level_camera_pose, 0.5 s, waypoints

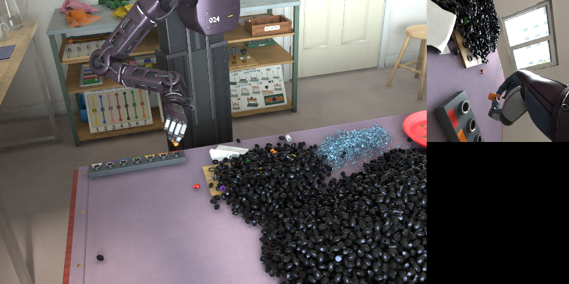R -163 657 1171, -35 81 -47, 47 -28 -84, 4, tips 15 27 90, 15 49 91, 5 37 58, -8 35 51, -18 33 46. Base. Camera 733, -3 49 87, 100 7 0
R459664543465581453547472416004t500500500i500500500m500500500r500500500l500500500 B500500500

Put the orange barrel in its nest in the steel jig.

R452665545455568442571488431000t500503499i500498499m500500501
